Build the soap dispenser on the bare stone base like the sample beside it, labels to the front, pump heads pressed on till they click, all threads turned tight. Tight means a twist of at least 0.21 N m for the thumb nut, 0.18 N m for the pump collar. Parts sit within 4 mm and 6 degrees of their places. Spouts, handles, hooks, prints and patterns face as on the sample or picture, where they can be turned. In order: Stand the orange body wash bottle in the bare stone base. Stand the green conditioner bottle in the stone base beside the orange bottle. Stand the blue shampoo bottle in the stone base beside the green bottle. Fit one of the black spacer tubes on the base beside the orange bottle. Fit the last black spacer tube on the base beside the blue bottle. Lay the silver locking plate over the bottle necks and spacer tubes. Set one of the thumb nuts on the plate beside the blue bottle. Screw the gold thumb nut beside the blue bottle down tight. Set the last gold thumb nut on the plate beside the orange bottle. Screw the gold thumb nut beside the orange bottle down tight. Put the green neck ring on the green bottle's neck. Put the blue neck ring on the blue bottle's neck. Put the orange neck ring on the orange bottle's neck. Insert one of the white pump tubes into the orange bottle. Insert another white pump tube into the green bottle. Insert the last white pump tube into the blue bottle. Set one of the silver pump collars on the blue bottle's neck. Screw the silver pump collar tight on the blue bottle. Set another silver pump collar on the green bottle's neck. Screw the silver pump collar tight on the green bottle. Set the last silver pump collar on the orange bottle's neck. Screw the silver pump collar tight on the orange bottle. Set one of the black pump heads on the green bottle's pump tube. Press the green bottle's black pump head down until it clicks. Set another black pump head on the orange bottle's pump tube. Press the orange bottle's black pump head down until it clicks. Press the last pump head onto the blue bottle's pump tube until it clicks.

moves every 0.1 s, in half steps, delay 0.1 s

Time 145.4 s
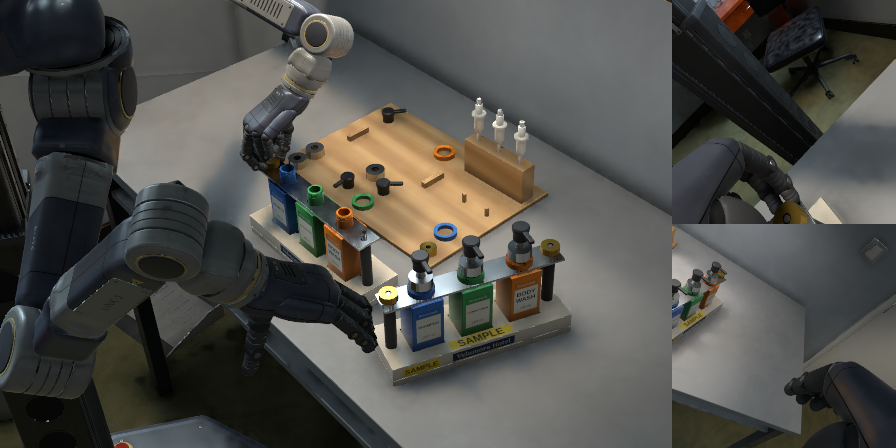C539 R478693441500600500592500540096t515488623i521606624m504606625r487607622l472604602e407697447 L451754612500600500592500540019t519469624i524435626m506434624r490460562l479461556e423688669

L496498502500528500500t497477492r500500497l500500498
L497500501500526500500
L498500499500526500500t496477492i498511496r500499497l500500498
L498498499500526500500e526488491
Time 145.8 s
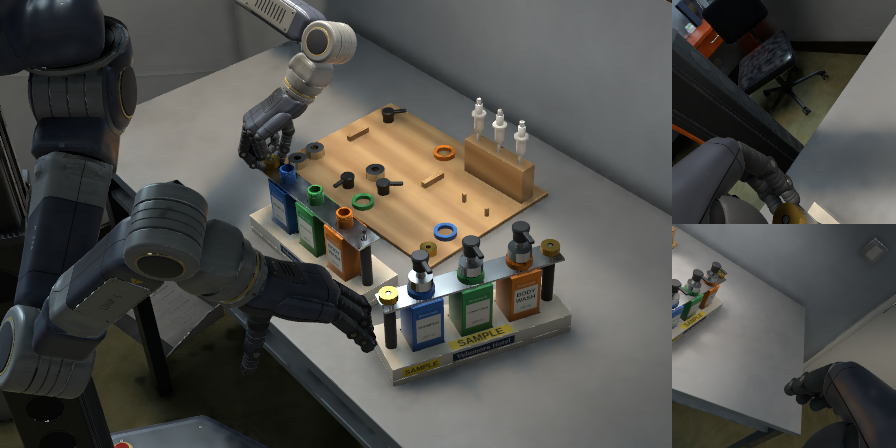C539 R477693442500600500592500540096t515488623i521606624m504606625r487607622l472604602e407697447 L451754612500600500598500521018t520469624i524436625m506435624r491460559l479460554e428687667

L497498498500526500500t494478492l500499498
L497498498500526500500
L496498499500516500500t492479492r499499499l500499499
hold
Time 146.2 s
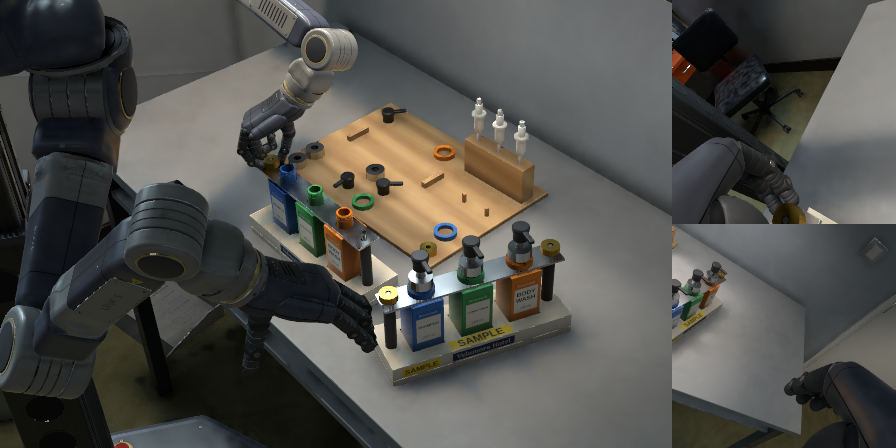C539 R478693442500600500592500540096t515488623i521606624m504606625r487607622l472604602e407698447 L451754612500600500600500503017t521468624i523436625m506435624r490459557l479459552e433685665

L497498498498502499500t490479492r499499499l500499499
hold
Lt493484495i500508498m500506498
L497498498500500500500t497495498i500503499m500502499
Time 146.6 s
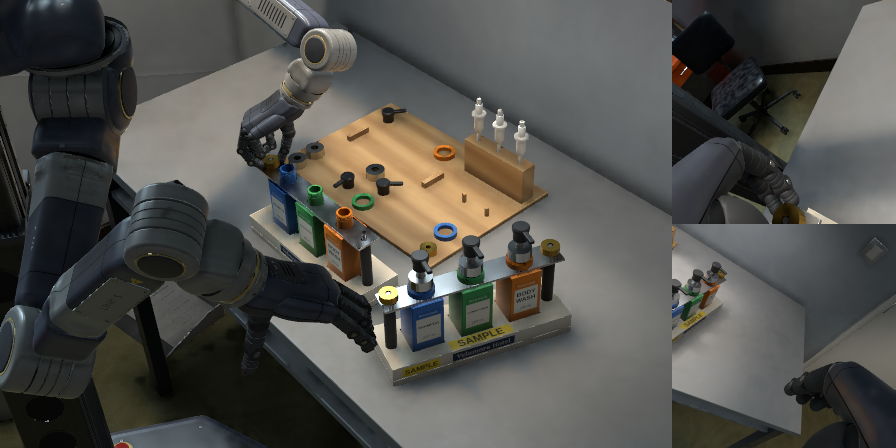C539 R477693442500600500592500540096t515488623i521606624m504606625r487607622l472604602e407698447 L451754612500600500600500502018t522469624i524436625m505435624r490458556l478458551e433685665

Lt500501500i500499500m500499500l500501501
Lt500502500i499498500m500498500
Lt499503500i499497500m500496500
Lt498504500i500496500m500495500
L499496502t495508500i500494500m501495501r500501504l501501503
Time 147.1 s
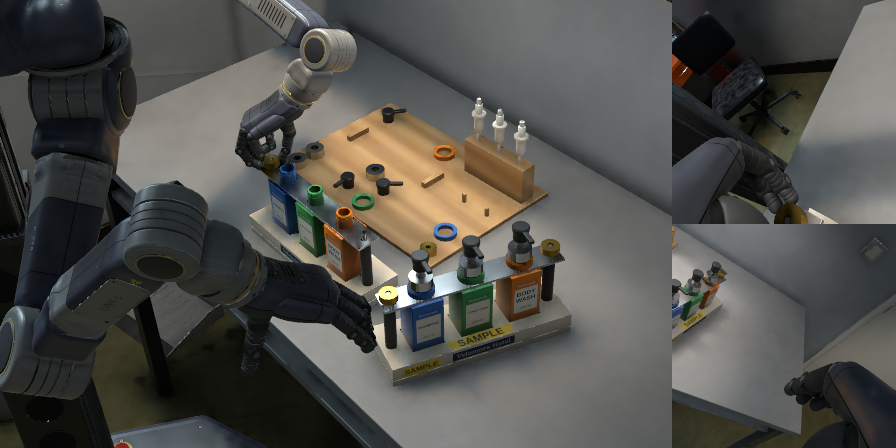C539 R477693441500600500592500540096t515488623i521606624m504606625r487607622l472604602e407698447 L451754611500600500600500502024t522472625i523433625m505432624r490458556l478459552e433685665

L499474502t494507500i501496500m501498501r500501503e508478506
L503448502500496500500t495504500r500501507e516452511
L520434502500480500500i500499500l501502503e513450514
L542434502500464500500i500499500m500499500e505466511
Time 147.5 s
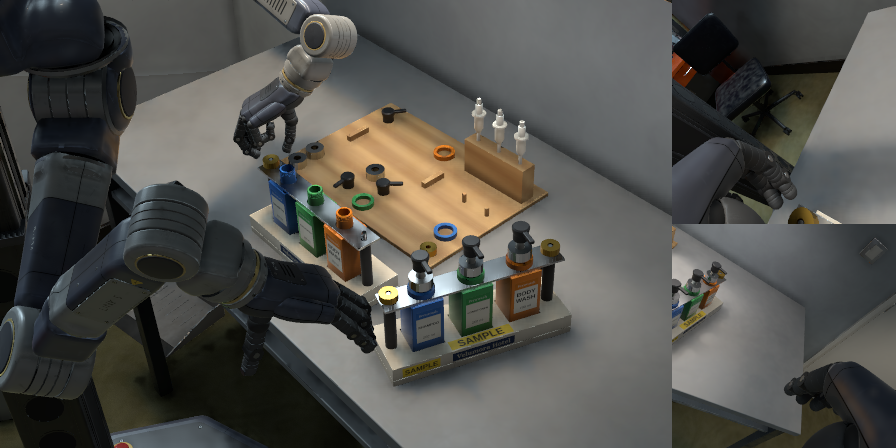C539 R477693441500600500592500540096t515488623i521606624m504606625r487607622l472604602e407697447 L452746611500600500600500505035t516479625i524429625m506428625r490460562l478460555e434680667

L561468503500450500500r500500502l501501502e501492503
L572506501500440500500r500500502l500500501e499514494
L575530501498436499500l500499501e500524490
L575536501498436499500e501524488
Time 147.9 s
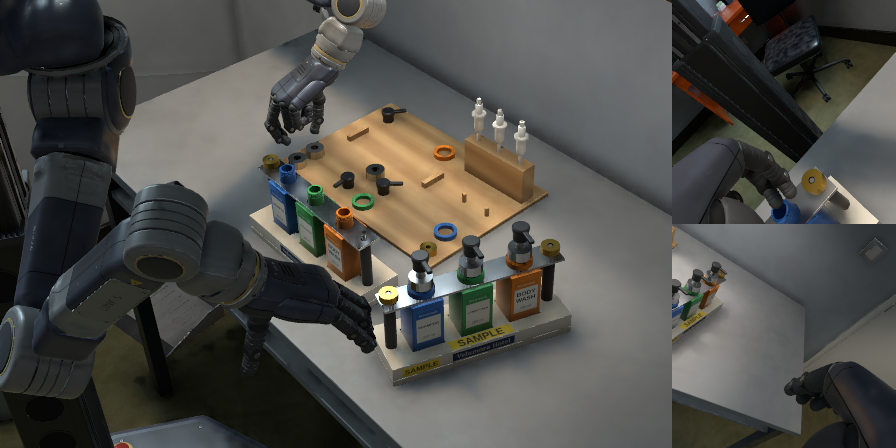C539 R477693441500600500592500540096t515488623i521606624m504606625r487607622l472604602e407697447 L466742611500600500590500544036t516479625i524428625m506427625r490460565l479462558e435677667

L571538496500436500500l501499501e503526485
L570540490501436498500l500500501e504528483
L567540484501436498500l500500501e503528482
L565538477499436497500e503528482
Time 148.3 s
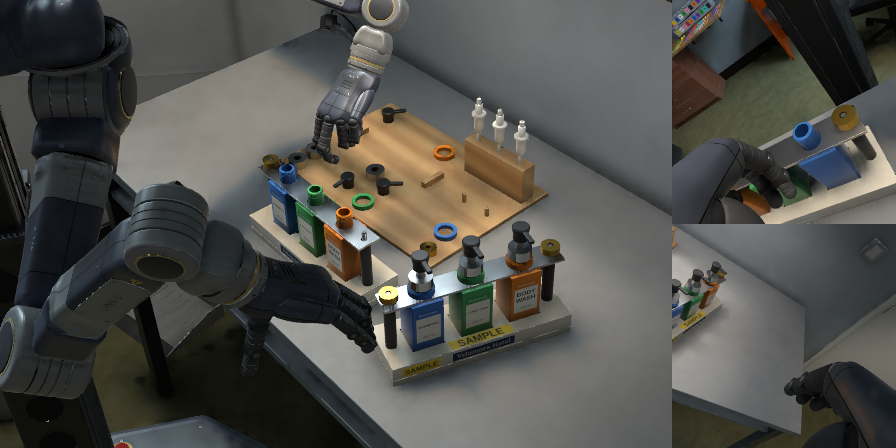C539 R477693441500600500592500540096t515488623i521606624m504606625r487607622l472604602e406698447 L485751609499600500553500585036t516479625i524428625m506427625r490460566l478461559e436684663

L562540470499436497500e501528481
L559540463501436498500e502528480
L557538457501436498500e503526478
L554538450499436497500e503526478
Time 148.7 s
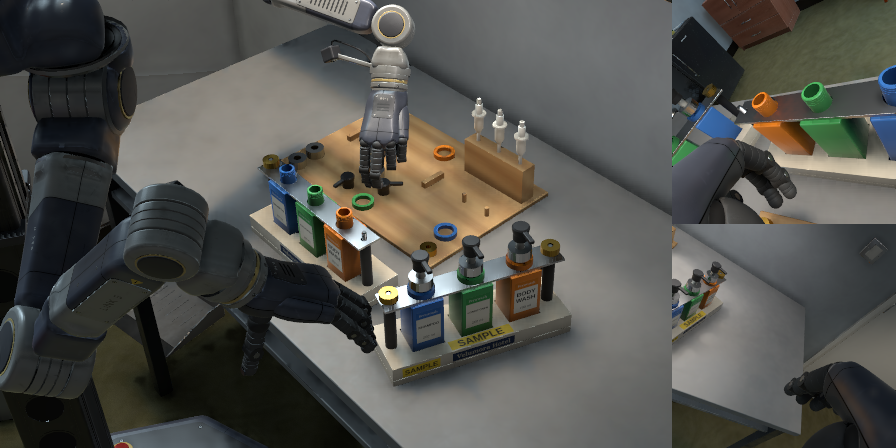C539 R477693441500600500592500540096t515488623i521606624m504606625r487607622l472604602e406698447 L497759603499600501513500599036t516479625i524428625m506427625r490460566l478461559e437688659

L552540446499436497500e504524476
L550540445501436498500e509520472
L550540445501436498500e516516467
L545542449499442497500e521512463
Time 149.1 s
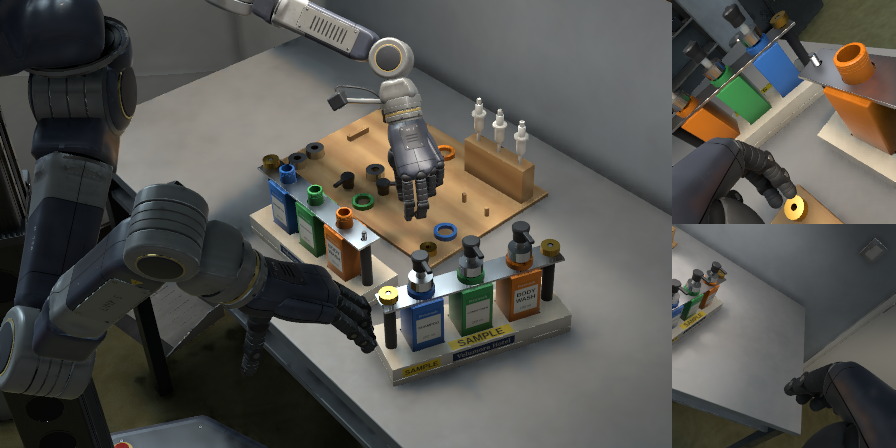C539 R477693441500600500592500540096t515488623i521606624m504606625r487607622l472604602e406697447 L511769590499600501459499591036t516479625i524428625m506427625r490460566l478461559e440694652

L530544464499462497500
L513542482499480497500
L502526494
hold
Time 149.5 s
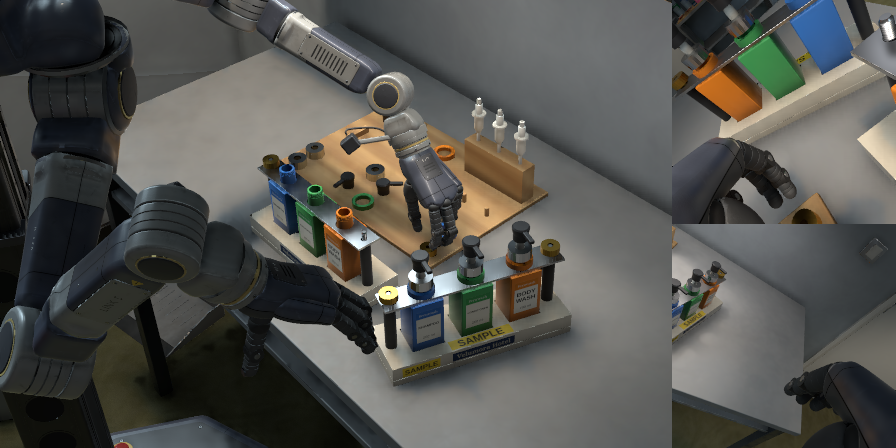C539 R477693441500600500592500540096t515488623i521606624m504606625r487607622l472604602e406697447 L515777585499600500442500582036t516479625i524428625m506427625r490460566l478461559e442697646

hold
hold
L497502501501486498500
L497506501501474498500
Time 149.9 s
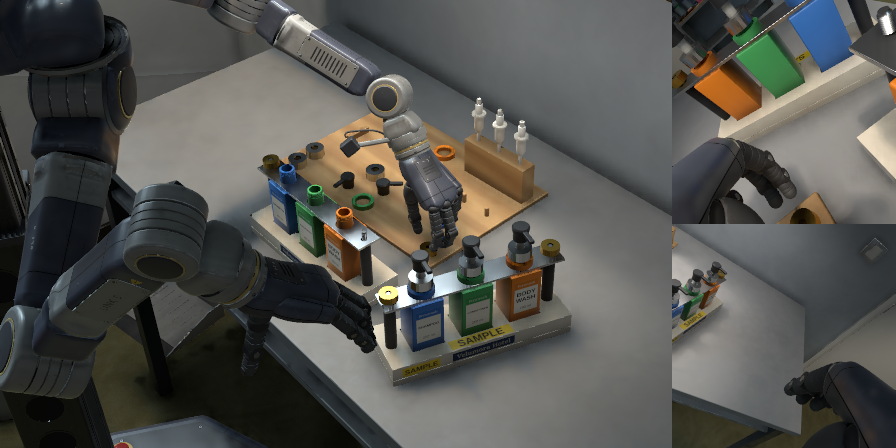C539 R477693441500600500592500540096t515488623i521606624m504606625r487607622l472604602e406697447 L515778585500600500439500579036t516479625i524428625m506427625r490460566l478461559e442697647

L497514498500476500500
L497522498500484500500
L497526501e502506490
L499522502t499495500i500504500m500504500
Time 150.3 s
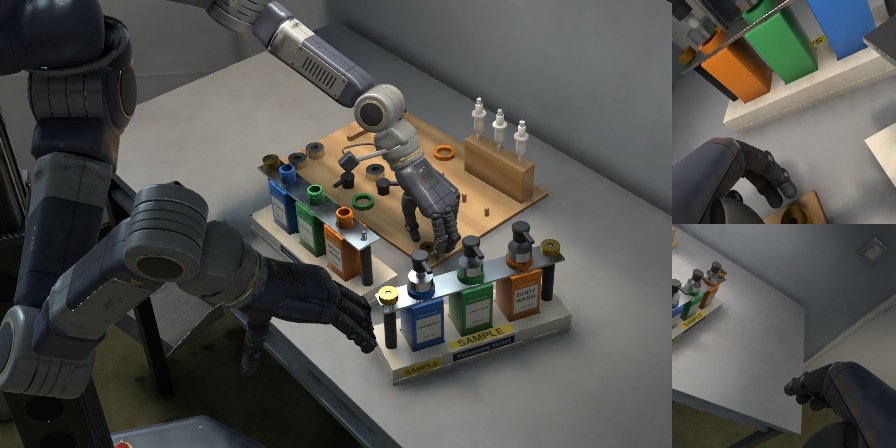C539 R477693441500600500592500540096t515488623i521606624m504606625r487607622l472604602e406697447 L515781584500600500429500571036t516479625i524428625m506427625r490460566l478461559e441697646

L499512502500498500500m500505500
Lt500495500i500504500m500505500
Lt500494500i500504500m500505500
L497500501500502500500t500494499i500504500m500505500
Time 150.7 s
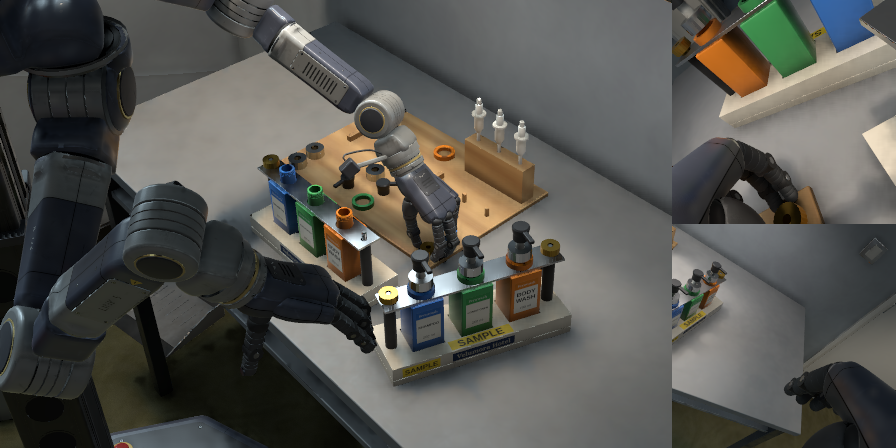C539 R477693441500600500592500540096t515488623i521606624m504606625r487607622l472604602e406697447 L515783585500600501429499570029t515476625i524432625m506433625r490460566l478461559e442698645

Lt500493499i500504500m500505500
Lt500493499i500505500m500499500
Lt500499500i500505500m500499500
Lt500493498i500502499m500503499
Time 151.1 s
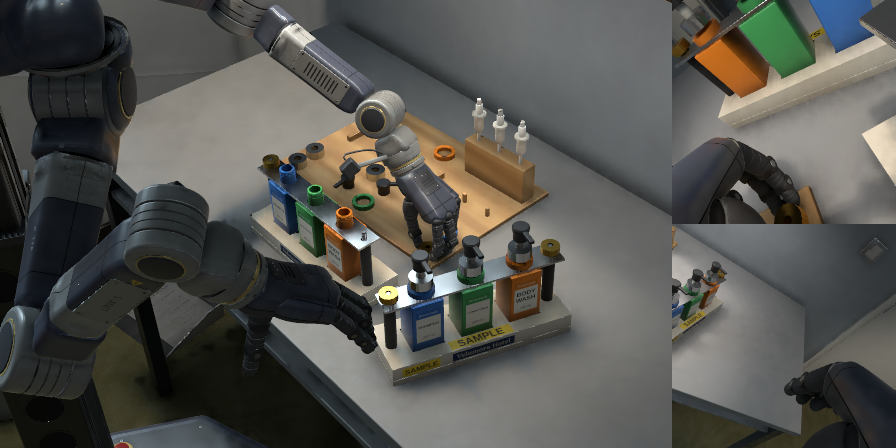C539 R477693441500600500592500540096t515488623i521606624m504606625r487607622l472604602e407697447 L515783584500600501429499570023t515473625i524436626m506435626r490460566l478461559e442698645

L496496502t501487497i499505498m500508498r500500497l501499498
L497476501t502481494i498507497m500509496
L499450502r500500497l501499497
L497422501499498497500i499509498m499509497r500500497e507460536
